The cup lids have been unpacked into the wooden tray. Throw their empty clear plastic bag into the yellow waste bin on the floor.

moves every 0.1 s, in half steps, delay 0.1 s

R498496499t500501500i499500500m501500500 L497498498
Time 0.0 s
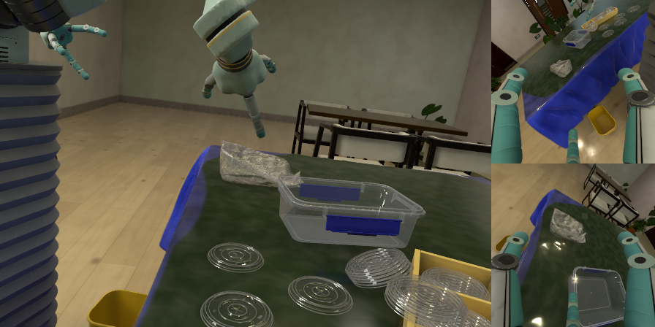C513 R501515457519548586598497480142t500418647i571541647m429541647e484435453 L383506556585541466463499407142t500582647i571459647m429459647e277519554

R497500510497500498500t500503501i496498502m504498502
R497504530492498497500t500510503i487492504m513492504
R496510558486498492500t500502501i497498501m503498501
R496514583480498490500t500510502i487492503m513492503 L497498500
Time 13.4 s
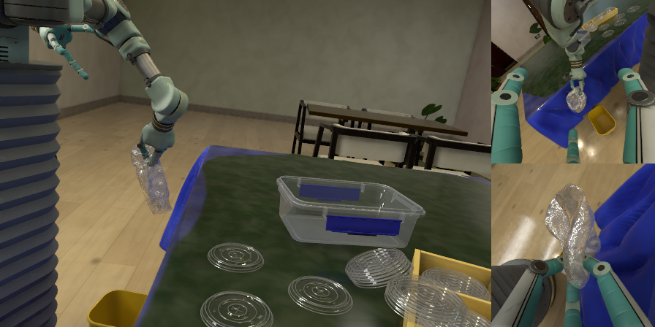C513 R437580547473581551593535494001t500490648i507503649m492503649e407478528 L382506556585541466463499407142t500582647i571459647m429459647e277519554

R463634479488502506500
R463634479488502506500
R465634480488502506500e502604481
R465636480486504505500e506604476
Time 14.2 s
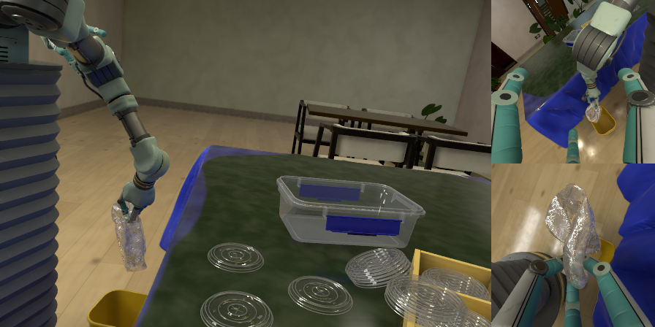C513 R426624542469586540591539487001t500490648i507503649m492503649e406512523 L382506556585541466463499407142t500582647i571459647m429459647e276518554

R495620491
R502604494500502500500
R505588496
R505570496
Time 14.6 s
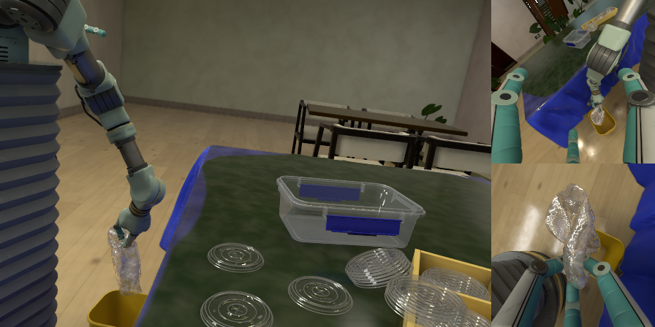C513 R425644540468586539591540486001t500490648i507503649m492503649e410529515 L382506556585541466463499407142t500582647i571459647m429459647e276518554

R504552498
R504530498
R502514497
hold
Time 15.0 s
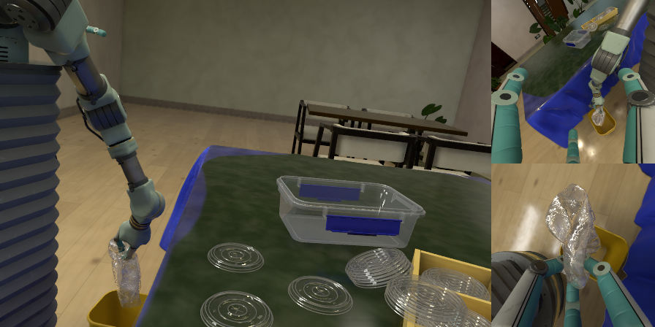C513 R426652540469587539591539486001t500490648i507503649m492503649e414538508 L382506556585541466463499407142t500582647i571459647m429459647e276518554

hold
hold
R500498500
R500504500e504510498 L502506497e504512501
R500518500e504522498 L502520497e504524501
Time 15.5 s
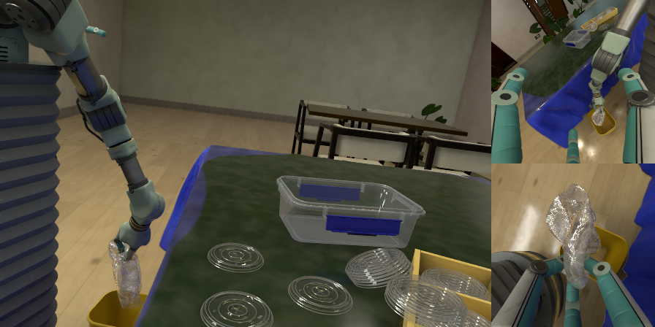C513 R426653540469587539591539486001t500490648i507503649m492503649e415538508 L382506556585541466463499407142t500582647i571459647m429459647e276518554

R500536497e505540496 L502538497e504542501
R500554497e506558492 L500554497e501554498
R500562497e507566490 L500560497e501560498
R501562498e506566492 L500560497e501560498
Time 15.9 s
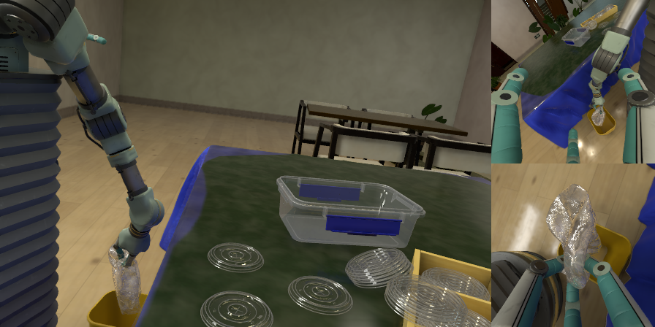C513 R426660540469587539591539486001t500490648i507503649m492503649e415543507 L382513556585541466463499407142t500582647i571459647m429459647e277524554

R501554498e502560497 L500554497e502558501
R501552498e502558497 L501554496e503556500
R501550498e501554498 L502550497e503554500
R500548500e501554498 L502550497e503554502
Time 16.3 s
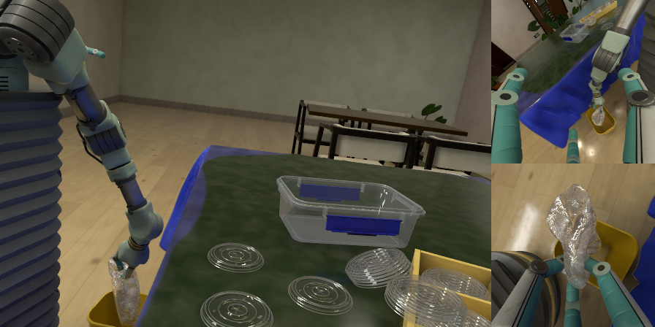C513 R426669540469587539591539486001t500490648i507503649m492503649e416553507 L382523556585541466463499407142t500582647i571459647m429459647e276533554

R500548497e502554501 L501548498e503552502
R500546497e500552503 L501546498e503552502
R500540497e497546508 L500540497e504548505
R501526498e497532508 L500526497e505536504
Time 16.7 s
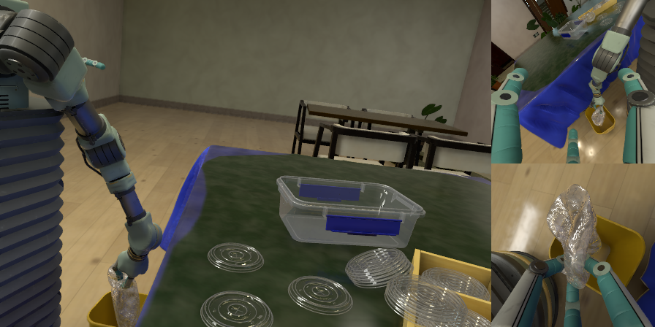C513 R426677540469587539591539486001t500490648i507503649m492503649e416562507 L382531556585541466463499407142t500582647i571459647m429459647e277542554

hold
hold
hold
hold
hold
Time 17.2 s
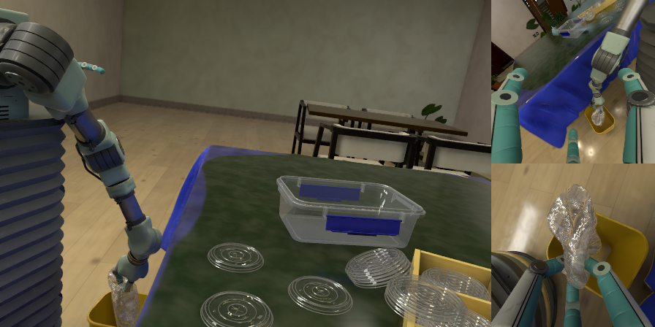C513 R426680540469587539591539486001t500490648i507503649m492503649e415565508 L382533556585541466463499407142t500582647i571459647m429459647e277546554

Rt500512493i483491488m517491489
Rt500497497i500500495m501501495
Rt500483499i516509498m485510498
Rt500480500i520512499m481512499
Rt500483500i519512500m481511500
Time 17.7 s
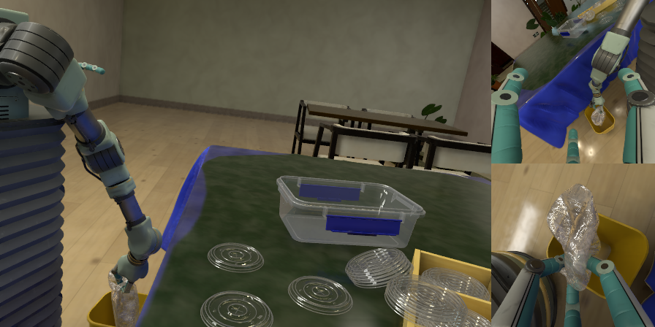C513 R426680540469587539591539486007t500486646i509504646m491505646e415566508 L382534556585541466463499407142t500582647i571459647m429459647e277546554

Rt500493500i510506500m490506500
Rm497502500
Rt500498500i502501500m498501500
R498486499t500490500i509505500m491505500
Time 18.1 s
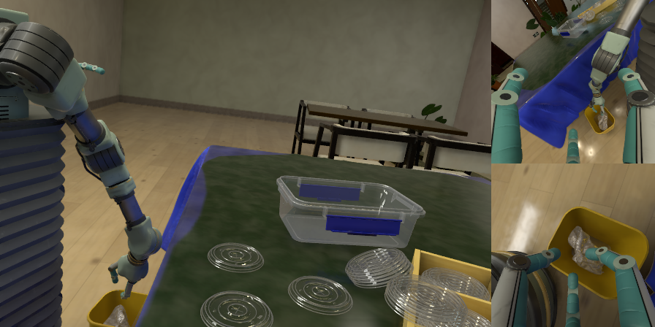C513 R426680540469587539591539486045t500469647i527515646m473515646e415566508 L382534556585541466463499407142t500582647i571459647m429459647e277546554

R500470500t500483500i515509500m485509500
R498444503
R498420503
R499396504m497502500
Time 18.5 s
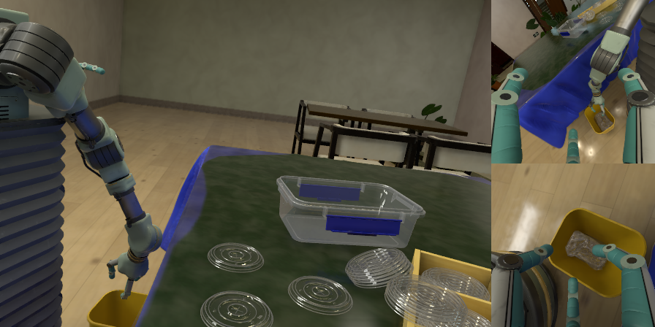C513 R426677540469587539591539486073t500455647i538522647m462522646e413562511 L382534556585541466463499407142t500582647i571459647m429459647e277546554

R498376506
R498374506
R498384503
R499416502
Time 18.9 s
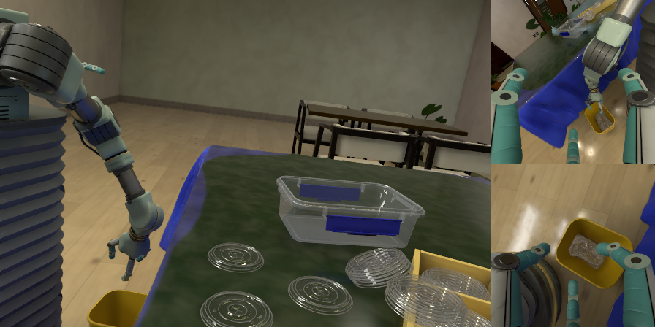C513 R425659542469587539591539486079t500452647i542524646m459524646e407548520 L382534556585541466463499407142t500582647i571459647m429459647e277546554

hold
hold
R501492498
hold
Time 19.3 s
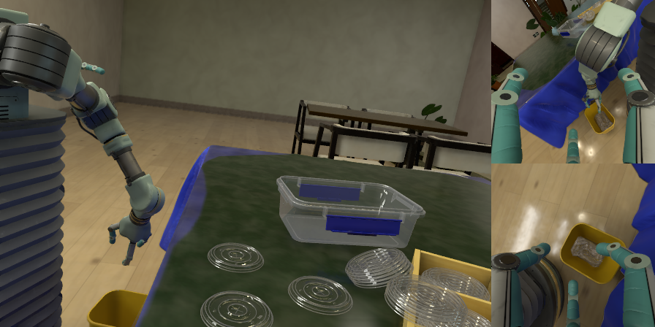C513 R425649542469587539591539486079t500452647i542524646m459524646e404540523 L382534556585541466463499407142t500582647i571459647m429459647e277546554

hold
hold
hold
hold
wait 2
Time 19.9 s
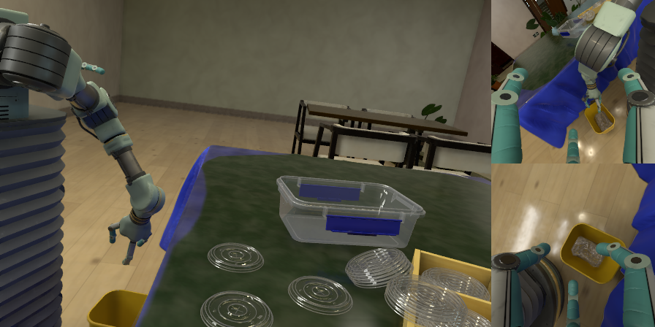C513 R425649542469586539591539486079t500452647i542524646m459524646e404540523 L382534556585541466463499407142t500582647i571459647m429459647e277546554

hold
hold
hold
hold
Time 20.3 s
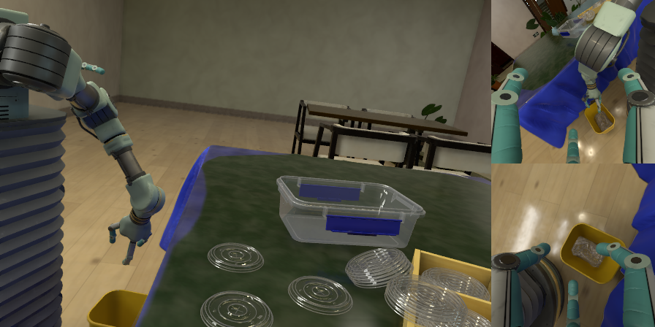C513 R425649542469586539591539486079t500452647i542524646m459524646e404540523 L382534556585541466463499407142t500582647i571459647m429459647e277546554

hold
hold
hold
hold
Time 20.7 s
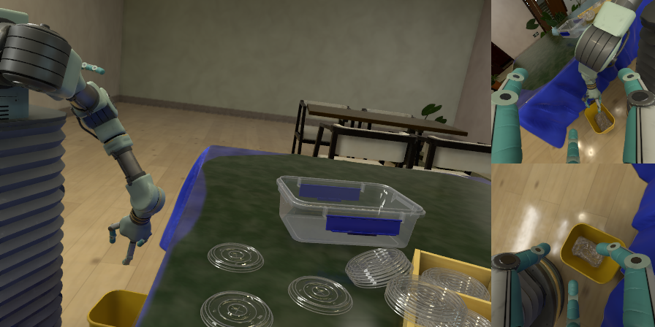C513 R425649542469586539591539486079t500452647i542524646m459524646e404540523 L382534556585541466463499407142t500582647i571459647m429459647e277546554

done
